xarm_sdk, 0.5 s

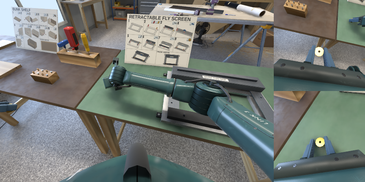R 599 123 16, 64 26 -73, 38 -93 0, 30. L 350 424 132, 66 -17 -73, -26 -97 0, 25. Base. Head 0 45. Camera 111 0 439, 71 0 -70, 0 -100 0
right.set_servo_cartesian([599.1, 123.3, 15.7, 179.9, -43.4, 22.2])
right.set_gripper_position(230)
left.set_servo_cartesian([350.1, 424.4, 131.7, -179.7, -43.2, -15.2])
left.set_gripper_position(193)
base.move(0.0, 0.0, 0.0)
head.move(0.1, 44.6)

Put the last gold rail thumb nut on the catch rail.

right.set_servo_cartesian([602.8, 119.8, 28.7, 179.3, -43.2, 22.5])
right.set_gripper_position(1)
left.set_servo_cartesian([356.2, 410.4, 133.8, -179.7, -43.1, -15.2])
left.set_gripper_position(0)
head.move(0.1, 44.5)
